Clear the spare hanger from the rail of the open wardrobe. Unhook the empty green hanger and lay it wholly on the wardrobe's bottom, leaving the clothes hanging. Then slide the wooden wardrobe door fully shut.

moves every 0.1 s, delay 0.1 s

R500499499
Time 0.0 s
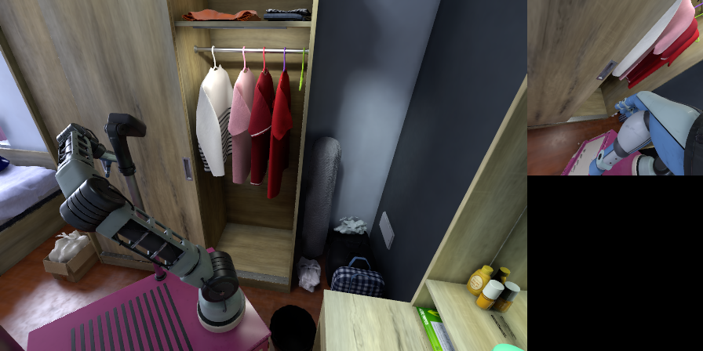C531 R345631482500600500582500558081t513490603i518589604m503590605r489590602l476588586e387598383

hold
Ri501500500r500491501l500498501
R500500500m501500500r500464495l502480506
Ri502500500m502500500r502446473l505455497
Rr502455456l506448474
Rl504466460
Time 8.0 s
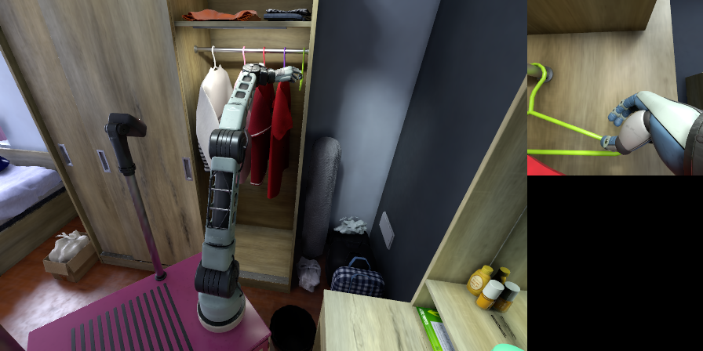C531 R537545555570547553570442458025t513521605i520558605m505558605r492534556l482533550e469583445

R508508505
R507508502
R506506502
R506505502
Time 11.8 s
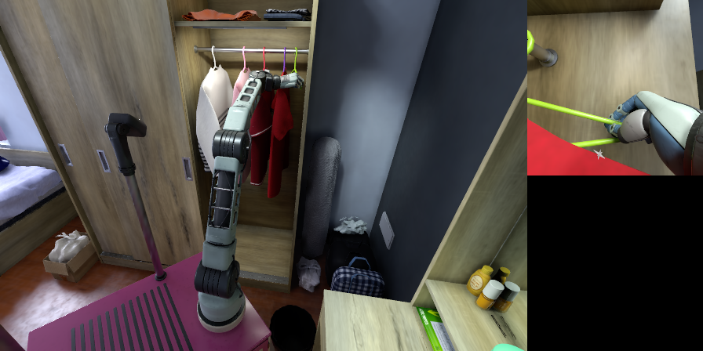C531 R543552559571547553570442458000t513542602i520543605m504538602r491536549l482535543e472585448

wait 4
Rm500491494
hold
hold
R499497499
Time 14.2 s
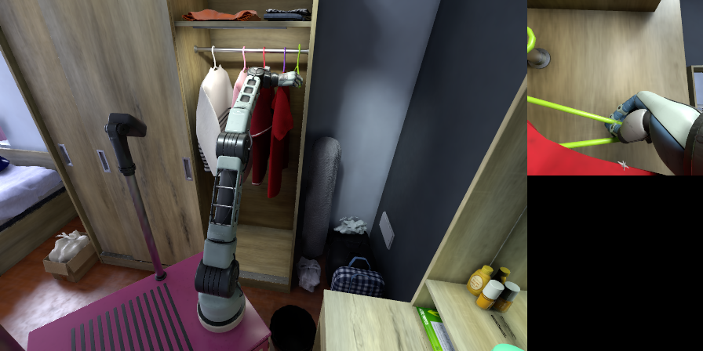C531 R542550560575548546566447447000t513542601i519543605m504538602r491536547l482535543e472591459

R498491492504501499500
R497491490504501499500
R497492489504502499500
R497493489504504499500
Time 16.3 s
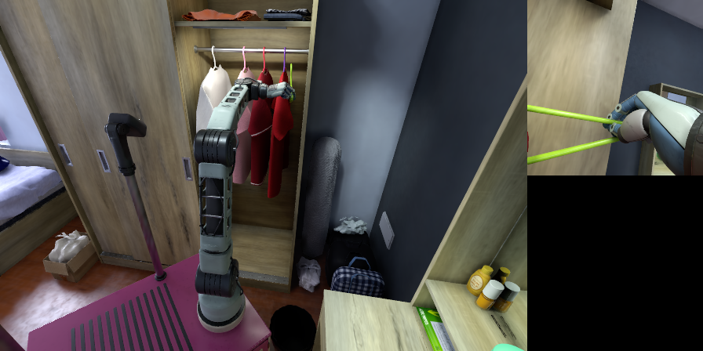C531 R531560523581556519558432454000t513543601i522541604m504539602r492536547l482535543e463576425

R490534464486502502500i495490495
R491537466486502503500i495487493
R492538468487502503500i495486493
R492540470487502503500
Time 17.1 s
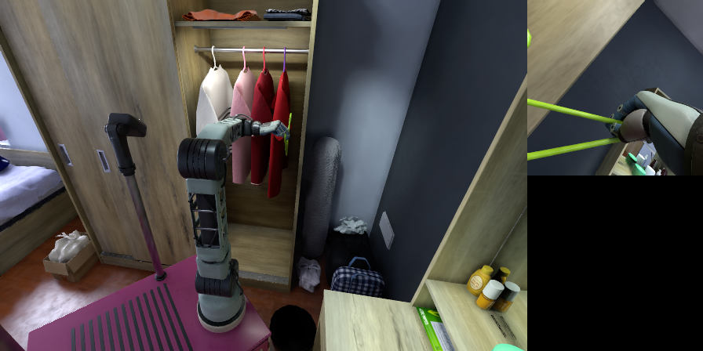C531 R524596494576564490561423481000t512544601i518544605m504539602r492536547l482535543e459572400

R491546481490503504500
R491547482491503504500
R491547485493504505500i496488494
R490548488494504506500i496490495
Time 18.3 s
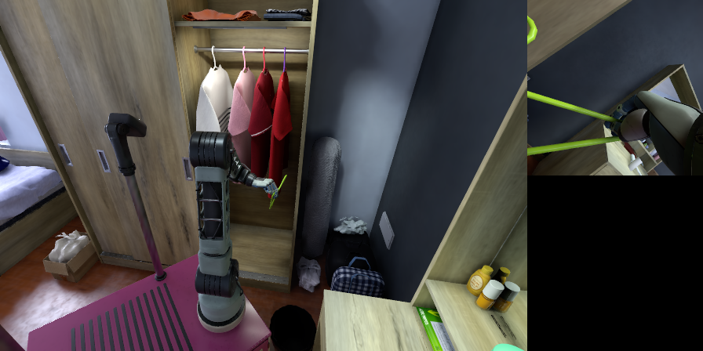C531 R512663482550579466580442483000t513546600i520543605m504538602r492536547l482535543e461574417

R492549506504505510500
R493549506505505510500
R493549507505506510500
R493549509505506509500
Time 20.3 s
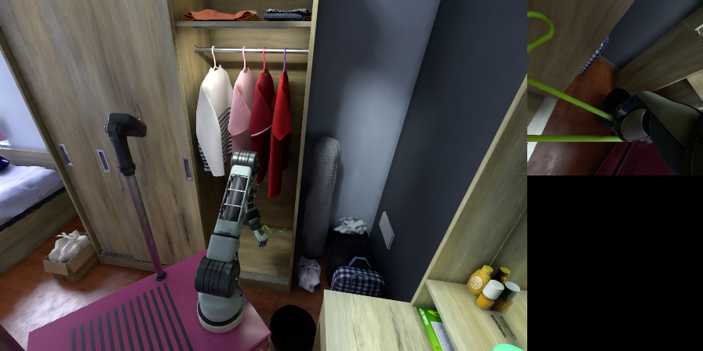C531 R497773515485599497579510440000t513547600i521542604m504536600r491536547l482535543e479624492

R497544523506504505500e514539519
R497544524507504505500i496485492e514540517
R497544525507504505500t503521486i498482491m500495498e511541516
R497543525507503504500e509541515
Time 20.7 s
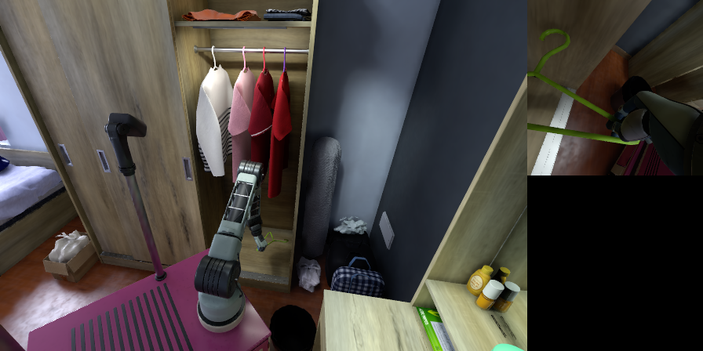C531 R495793526478597507574522437000t512547600i518543604m504534599r491537547l482535543e485641501

R498544525507503504500i496487494m500495497
R498543525507503504500i496488494e502542513
R497542525507503504500i496489495e495541512
R497539524507503503500t503521485i496493497e497539509
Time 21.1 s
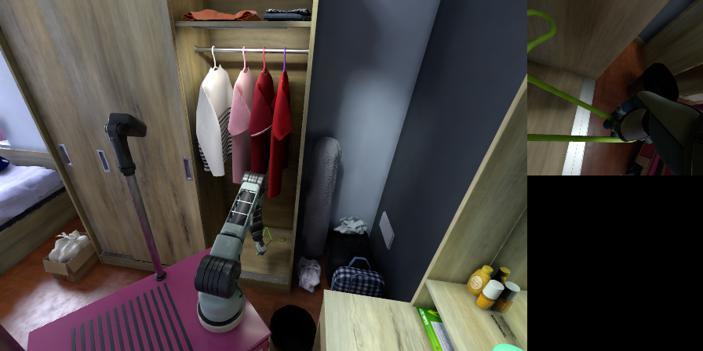C531 R494813538472594517569532436000t513547600i522540604m504534600r491537547l482535543e488660507

R499531519506502502500i496494497
R499522514505501502500i496493497
R500510507t502520486i496489495
hold
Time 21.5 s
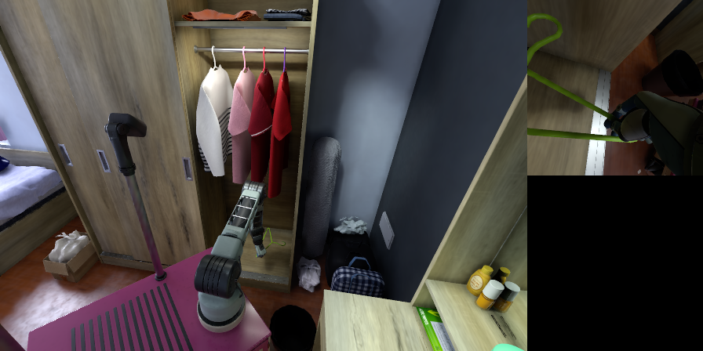C531 R493825546469592525566540436000t513548599i521542605m504534600r491537547l482535543e488675510

R500498500t500514492i496494498m500497499
Rt500511494i496498500m500499500
Ri496497499m500499499
Ri496491496
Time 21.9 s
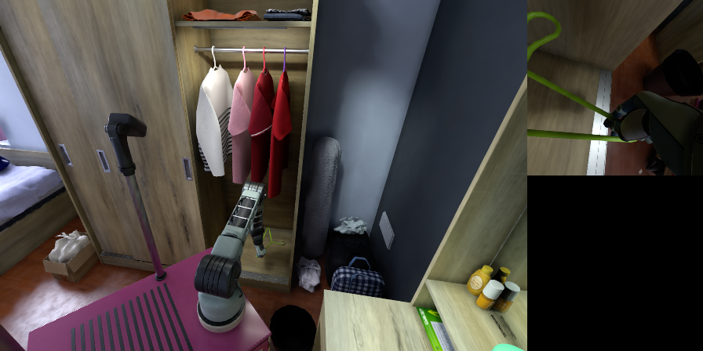C531 R493826546469592525566540437000t513547600i521545606m504534600r491536547l482535543e488675510

Rt499511494i496488495m500498499
R501499500
hold
hold
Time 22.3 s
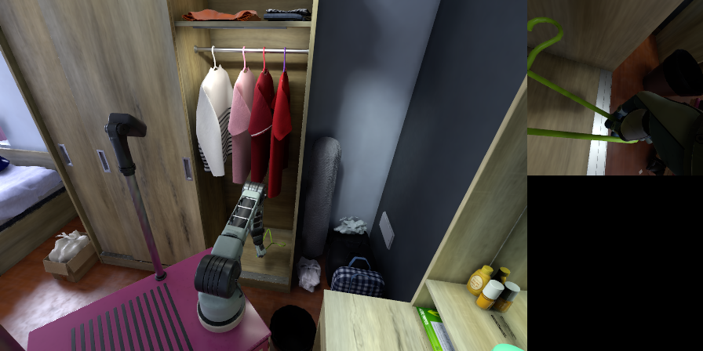C531 R494826546469592525566540437000t512547600i520543605m504534600r491537547l482535543e488675510

hold
R499507505501499499500t499512493
R498517511502497498500
R497526516503496497500t499513492i497488495m500498499
R497533521504495497500t499512493i498489495m500499499
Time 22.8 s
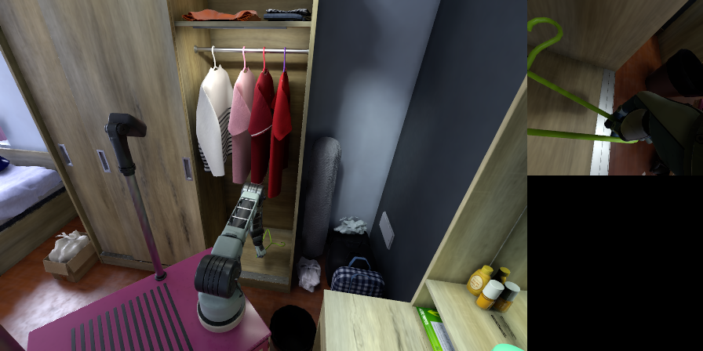C531 R493829548470592526568540438000t512547600i519543605m504534600r491536547l482535543e486680511

R496538523504494497500t500515491i497487494m500497498e488545503
R496538523504494496500t501518489i497486493m500496498e488547500
R496536522504495497500t502521486i496489495m500494497e488546498
R498532520504496498500e491543496
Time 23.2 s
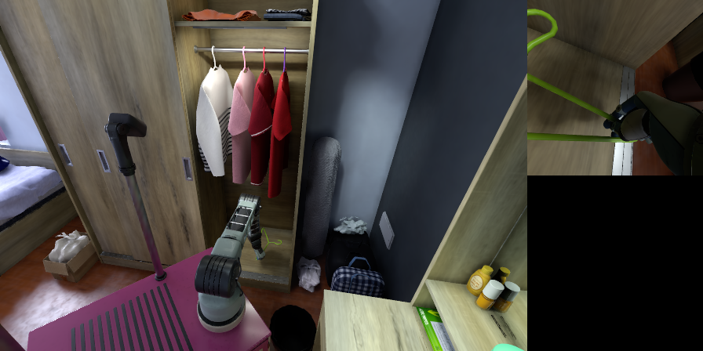C531 R492846558472592528575539446000t512547600i521541604m504534600r491537547l482535543e481699512

R498527517503497498500t501520486i496488494m500494496e494539494
R498523515t501520486i495494498
R498519513i495494497
R499516511i496490495
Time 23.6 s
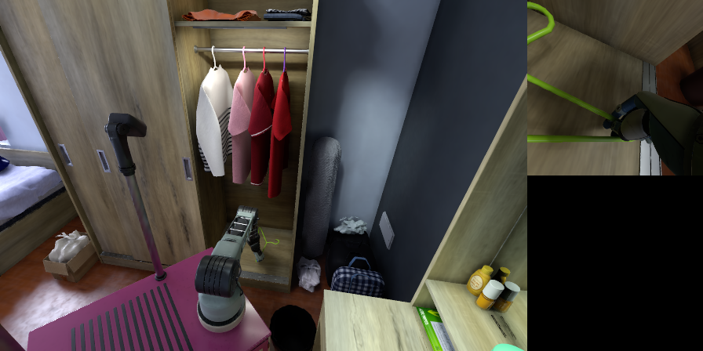C531 R491859566473592529578539451000t513548599i521541604m504534600r491537547l482535543e479716510

R499514510t501519487i495486493
R499513508t500514491i496490495m500496497
R499507505t500505497i497498499m500498499
Rt500499500i499503501m500501500
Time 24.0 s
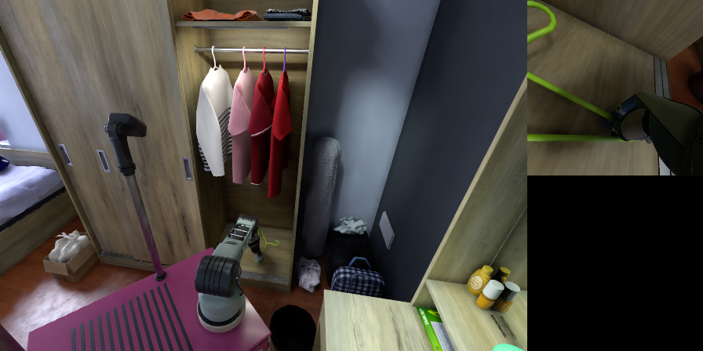C531 R491866571473592530578539451000t513548599i522540604m504534599r491537547l482535543e478729506

Rt500498500i500504501m500502500
Rt500497500i500504500m500504500
Rt499495500i501505500m500505501
Rt499486504i500509501m500512505r500498504l500498502
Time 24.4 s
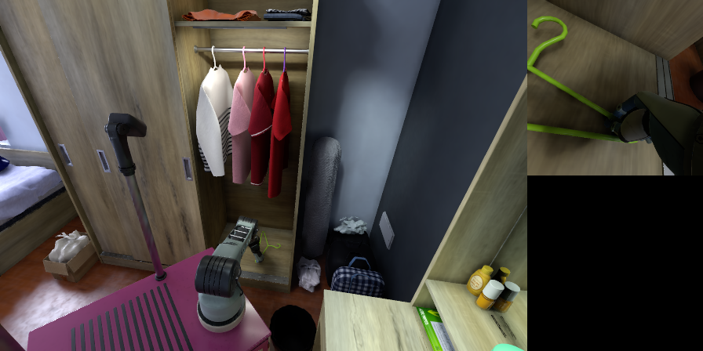C531 R491867571473592530578539451000t513547599i520544604m504535599r492536547l482535543e478730506

Rt500483505i500511501m500514506r500499503l500499502
Rt499482506i500508501m500515507r500498506l500499504
Rt498486504i499505501m501511504r500500503
Rt499493502i499504502m501505502r500500503l501498503
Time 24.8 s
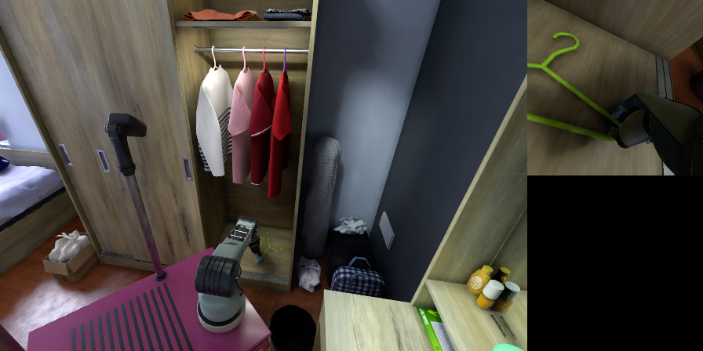C531 R491866571473592530578539451002t513534602i520551604m504547603r492535550l481534545e478730506

Rt500496501m501504501r500500502l501499503
R500499499t500496500i500506501m501505501
R500499499t500497500i500507501m501506501r500500502
Rt500496500i501509501m501508501r500500501l500500501
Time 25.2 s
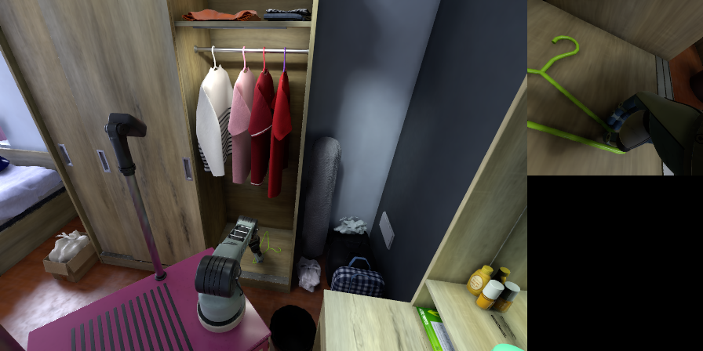C531 R491866571473592530578539451012t512527604i519551605m505551604r492534554l482533549e478729506

R500498500t500496501i501510501m500509502
Rt500495501i501511501m500510502r500499501
R500499499t500496500i501511500m500510501
R500498499i501510500m500510501
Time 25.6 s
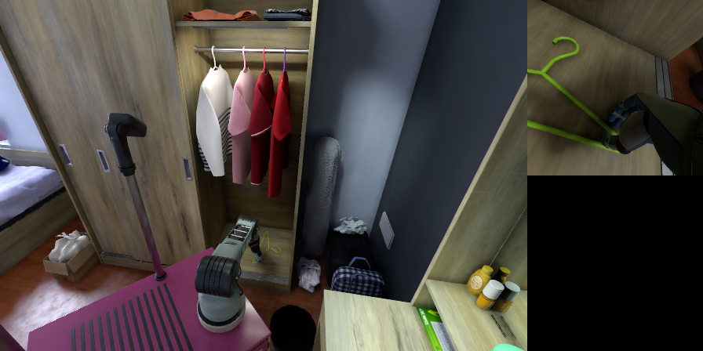C531 R491866571473592530578539451022t512522605i519557605m505557605r492534555l482533550e478729506

R500492498i501509500
R500485496
R498477493i500497500m500499500
R496472489i500493500m500495499
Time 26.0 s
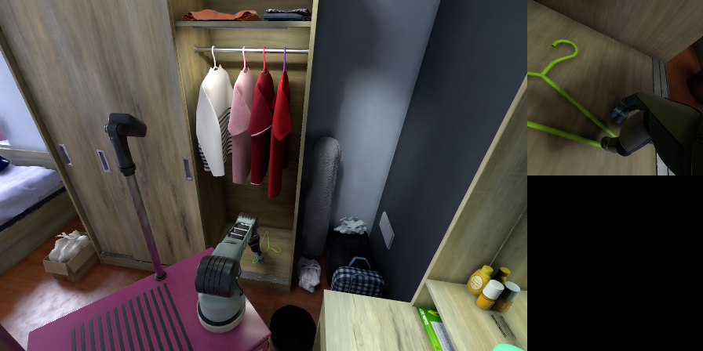C531 R491863570473592530578539451034t512520604i520567605m506566606r492534556l482533550e478724508

R495469483m500494499
R495469480m500496500
R495474483
R496482488
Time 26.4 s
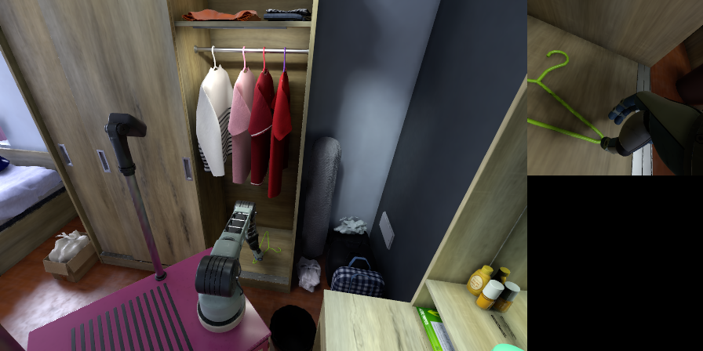C531 R489850564473591530578539451029t512519604i520561605m506561605r492534556l482533550e475705513

R498490494e501489501
hold
R500499499
hold
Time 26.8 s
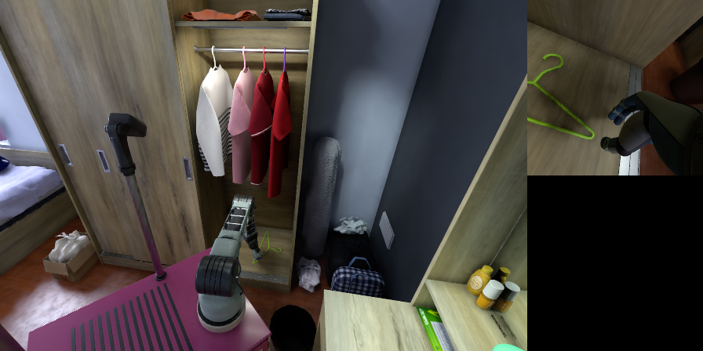C531 R487845560473592530578539451028t512519604i520560605m505560605r492534556l482533550e474698513

R500498499t501499500m500501500
R499491499502499503500
R499483499505499507500t500497500i500502500m500502500
R499475498507499511500
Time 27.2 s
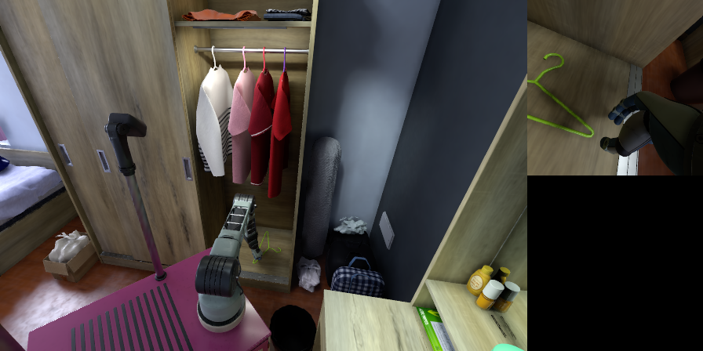C531 R487843560470590532577543453029t513519604i520560605m506561605r492534556l482533550e475696513

R497470497509499513500t500496500i500504500m500503500
R496467497510498514500
R495466496511498514500t500496500i500504500m500504500
R495466495512499514500
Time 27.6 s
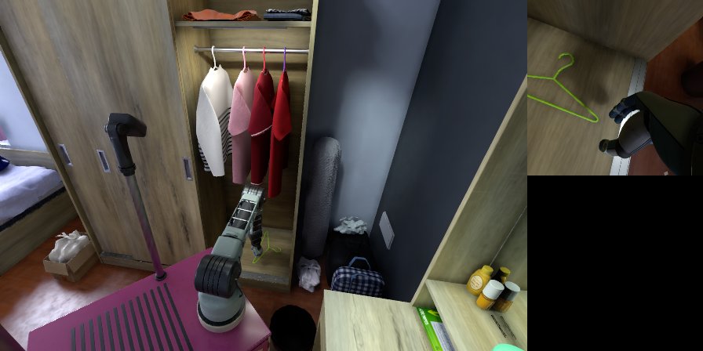C531 R485830559453577543568563462036t512515604i520564605m506564606r492534556l482533550e487682511

R494466495513499513500t500496500i499503500m500504500
R493464494514500512500
R492463493515500511500t500496500i500503500m500503500e517472488
R490461492515501510500i500503500m500503500e507472491
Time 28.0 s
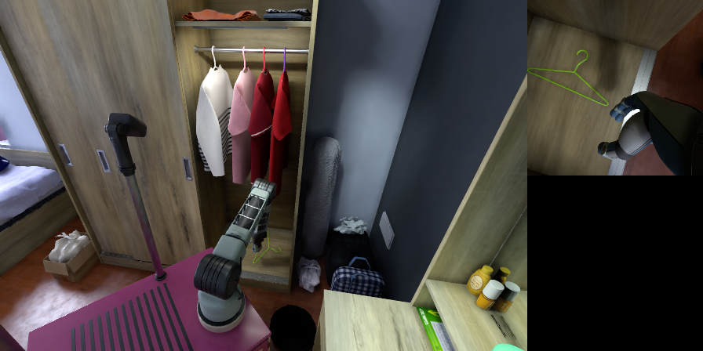C531 R482814558440557556555580477044t512511604i520567605m506568606r492534556l482533550e500669505

R489458491516502509500t500497500i500504500m500503500e500471493
R486456491516503507500t500497500m500503500e491470495
R484455490516505505500i500502500
R482454490516507502500
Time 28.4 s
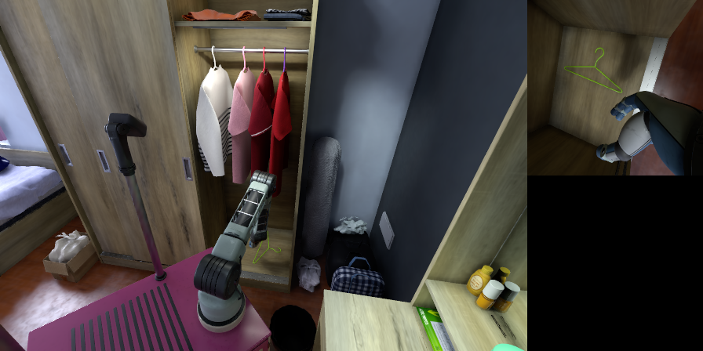C531 R476795554437534570544590496051t512508604i520571605m506571606r492534556l482533550e500656502

R481453490515508500500e469469498
R478452491514509497500e460468498
R476453491512511495500e456468496
R475454490510512494500e452467493
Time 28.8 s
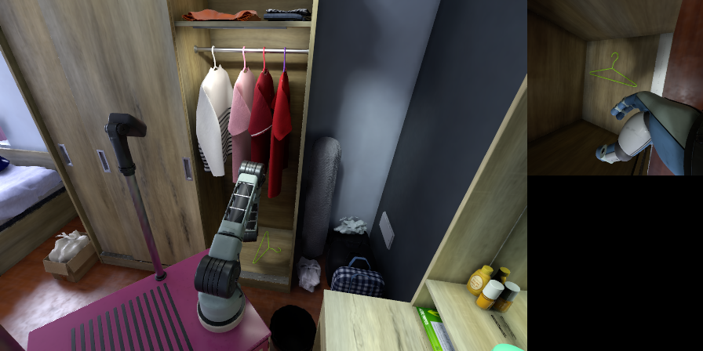C531 R468774550447519583546588509052t512507604i520572605m506572606r492534556l482533550e486642501

R474453490509512493500e448466489
R474454491507513491500e445466485
R472454490506514490500e442465479
R471455489505514490500e443467475
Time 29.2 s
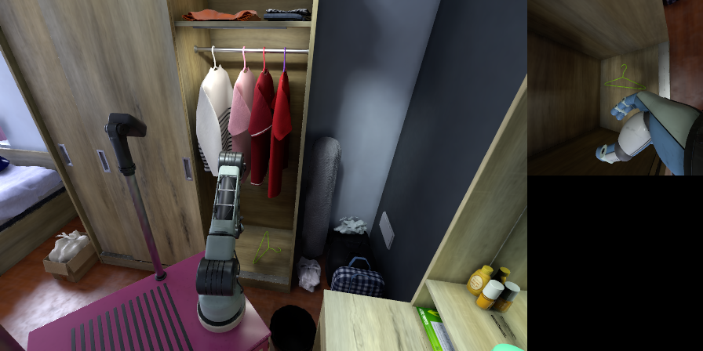C531 R457754546466513593558581510052t512507604i520572605m506572606r492534556l482533550e464626496

R469456489504514490500e444467469
R468457488502515489500
R467458487501515489500
R468459486500515490500
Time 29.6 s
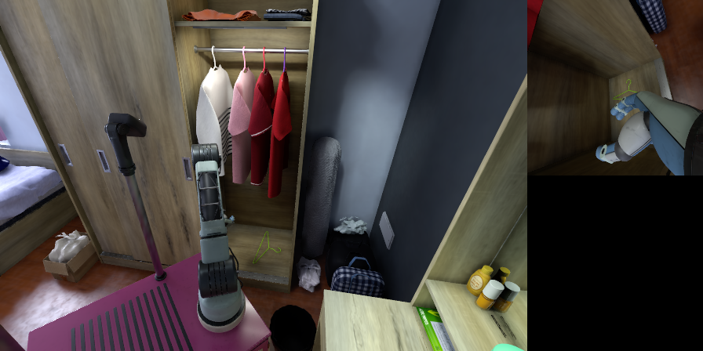C531 R444735541489513599572570499052t512507604i520572605m506572606r492534556l482533550e439612483

R467458486499515490500
R468458486497514491500
R468458486496513491500
R469458487494513492500
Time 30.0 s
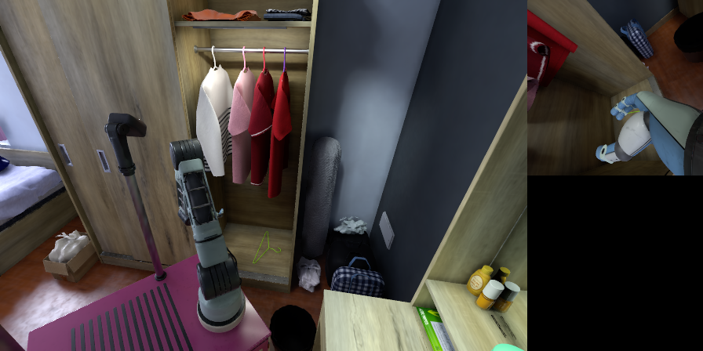C531 R431717535511516598579558481052t512507604i520572605m506572606r492534556l482533550e426601466

R469457488493513492500
R469457489492513493500
R469456490491513493500
R471455493490512494500
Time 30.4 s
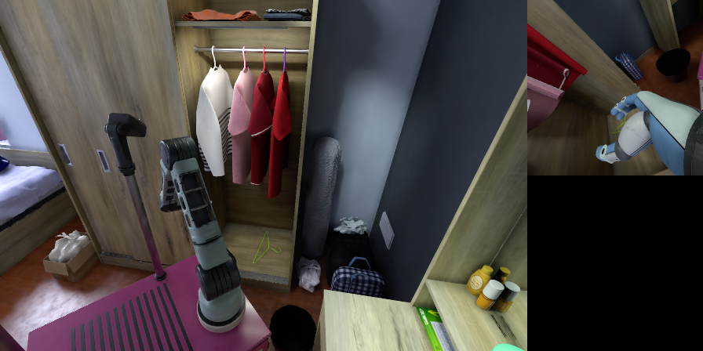C531 R417698530532525591579546460052t512507604i520572605m506572606r492534556l482533550e423594455

R472455496489511494500
R473453498489511495500
R473452500489510495500
R475454502490509496500
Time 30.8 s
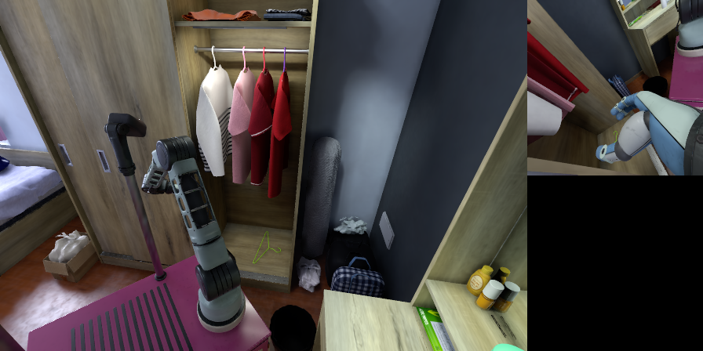C531 R405678528549537579574531440052t512507604i520572605m506572606r492534556l482533550e422592451

R478457503491508496500
R483465503492506497500
R488474502495504498500
R494486501498502499500
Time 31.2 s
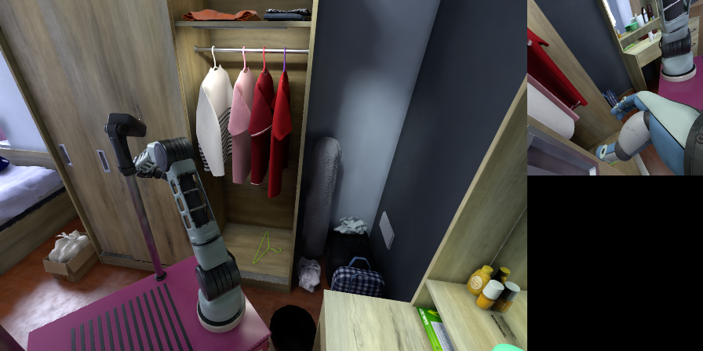C531 R397662529558545568568518429052t512507604i520572605m506572606r492534556l482533550e420594452

hold
hold
hold
hold
R502499508
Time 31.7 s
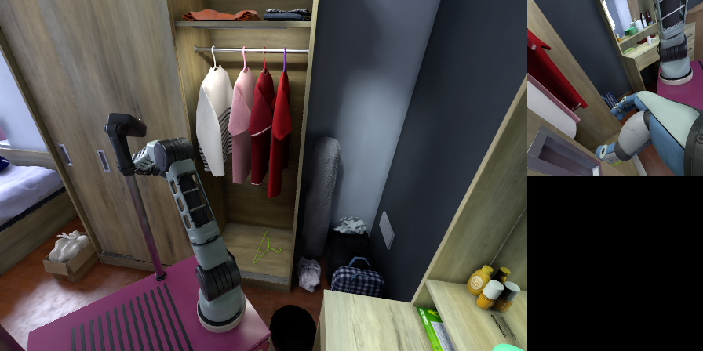C531 R396660529559545567567517428052t512507604i520572605m506572606r492534556l482533550e419594453

R504500516
R506501517
R507502514
R507502510
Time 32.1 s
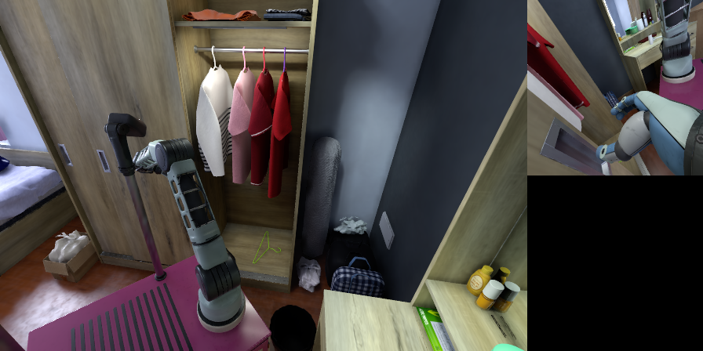C531 R397660535560545566567517428052t512507604i520572605m506572606r492534556l482533550e419596456

R507501507
R508500505
R511500503
R515500500
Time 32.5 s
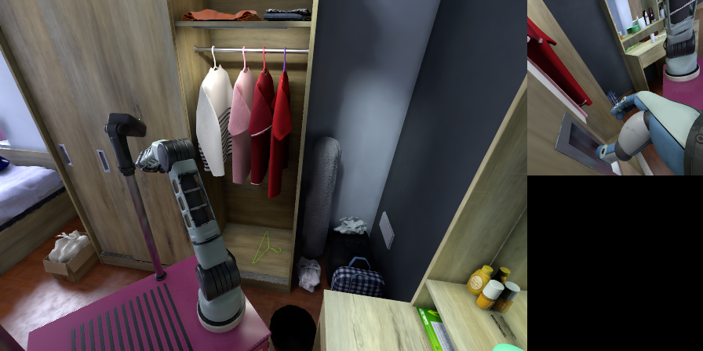C531 R401661539560545567567517428052t512507604i520572605m506572606r492534556l482533550e420597457

R520499497
R526499496t502504501
R535500496t506509501
R545501495t509515501
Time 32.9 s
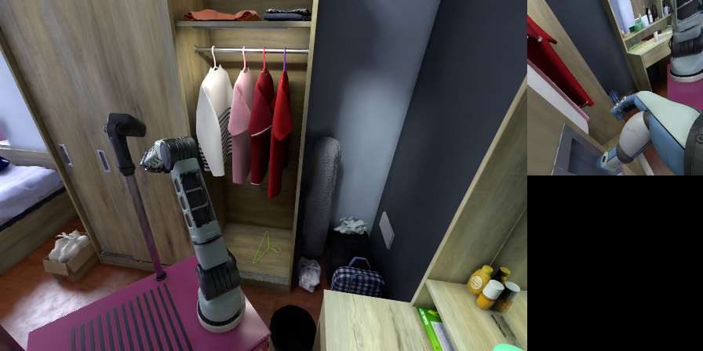C531 R407661538558545568569518430064t505495603i520572605m506572606r492534556l482533550e424593455

R552501494499503499500t512520502
R557501493t514523501
R558501493t515525500
R557501492t515526499
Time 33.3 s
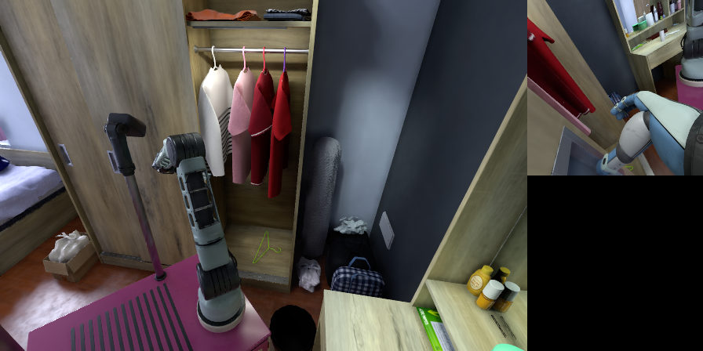C531 R425661535558545568569517430064t505495603i520572605m506572606r492534556l482533550e433587449

R556500491t514524498
R556500490t513522498
R555499490t512521497
R555499490
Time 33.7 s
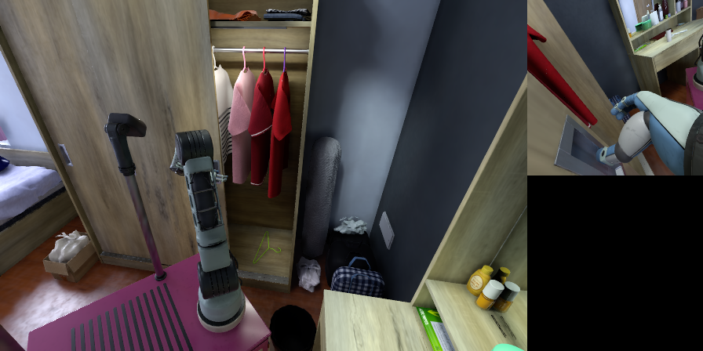C531 R447661532558545568569517429055t511505604i520572605m506572606r492534556l482533550e442582442

R554499489t511520497
R554498489
R555498489t511520498
R555498488
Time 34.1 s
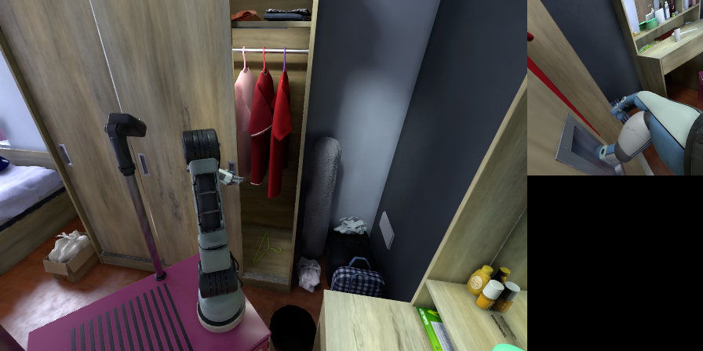C531 R468661528559545567569516429053t512506604i520572605m506572606r492534556l482533550e449579435

R555499488
R554498489t511521498
R554498489
R553498489t511522498
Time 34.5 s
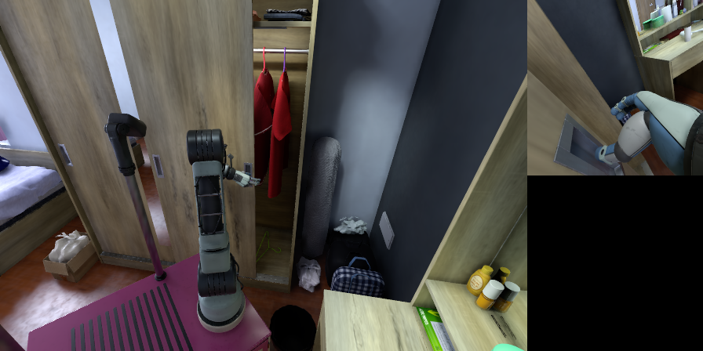C531 R490661524559545567569516429054t513505604i520572605m506572606r492534556l482533550e455577429

R551499489
R548499490t511524498
R544498491
R541498491
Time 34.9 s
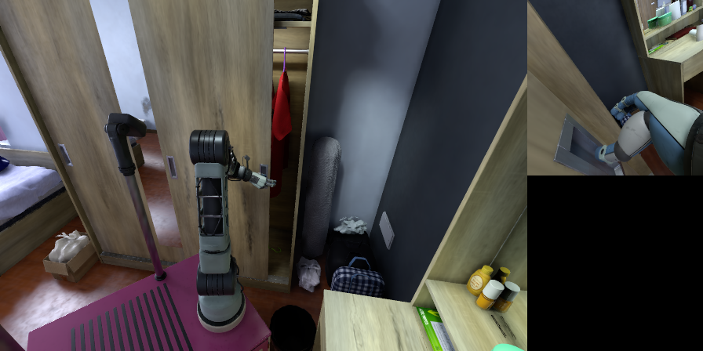C531 R509662521559545567569516429054t513505604i520572605m506572606r492534556l482533550e459576425

R538499491
R536498491
R534498492
R532499492
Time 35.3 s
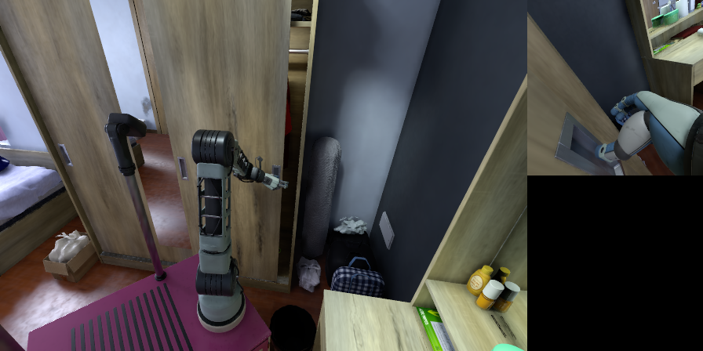C531 R524661518559545567569516429053t514507605i520572605m506572606r492534556l482533550e462575424

R529498493t509522497
R525498493
R522498494e501501503
R520498494
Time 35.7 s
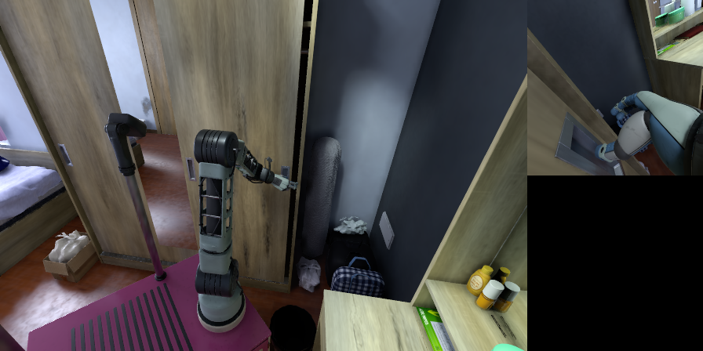C531 R535661516559545567569516429052t514507605i520572605m506572606r492534556l482533550e464576424

R519498494t508521498
R519498494
R518498495
R514499495t509523498
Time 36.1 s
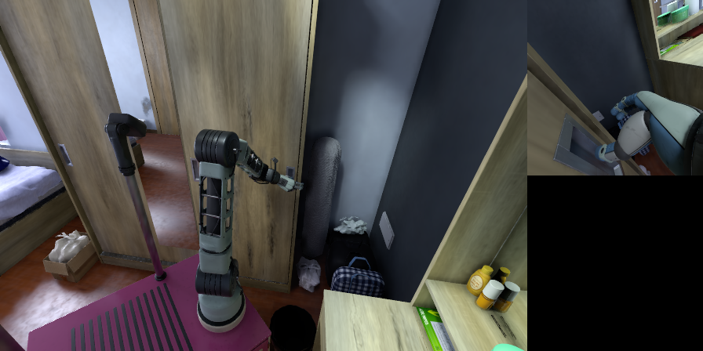C531 R541661515559545567569516429055t512504605i520572605m506572606r492534556l482533550e465576425

Rt511527498
Rt512530498
hold
R508500498t513531497
R502500500
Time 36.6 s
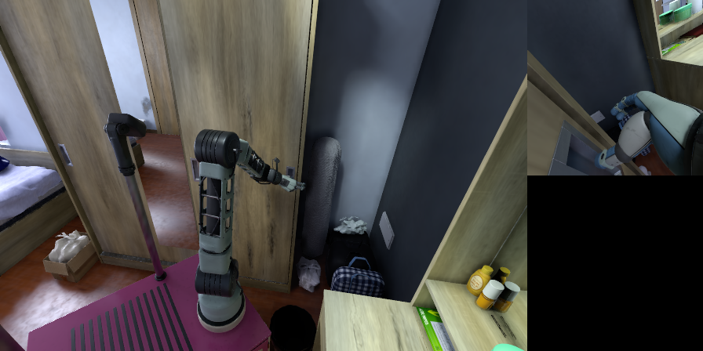C531 R543661515558545568570516430060t510499604i520572605m506572606r492534556l482533550e465576424

R496500501t513532497
R492499498
R490497492t510525497i500502500m500502500
R487495486t508518497
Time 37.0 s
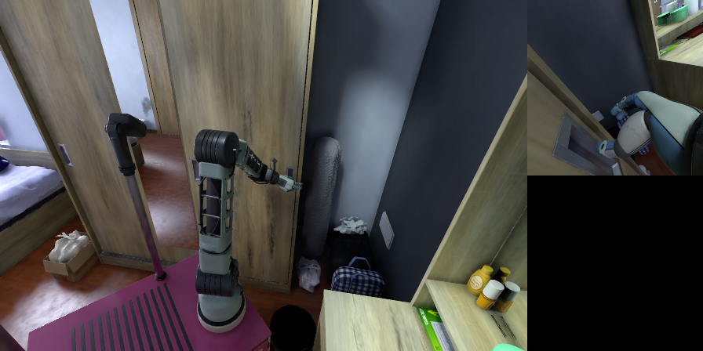C531 R539661515559545567569516429045t517515604i520572605m506572606r492534556l482533550e464576424

R483494481t498496501i500499500m500499500
R479492472t492475503i500506500m500506500
R476491465t491482502i500497500m500497500
R475491463t494480500i500506500m500506500
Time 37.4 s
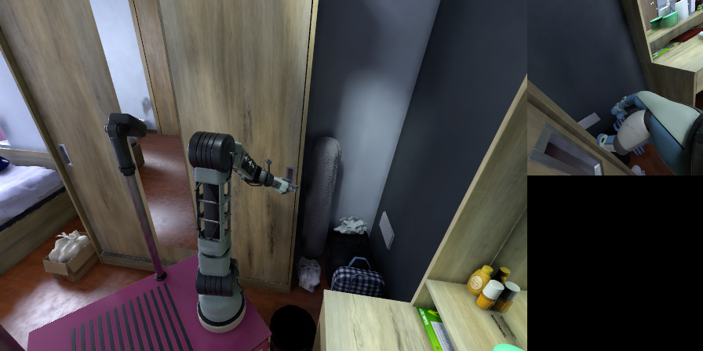C531 R532659504560544567568516428048t517514605i520575605m506575606r492534556l482533550e463574414

R476492464t497494499i500499500m500499499
R481493471t498488500i500509500m500509500
R487495480t499488499i500508500m500511499
R492497490m500511500
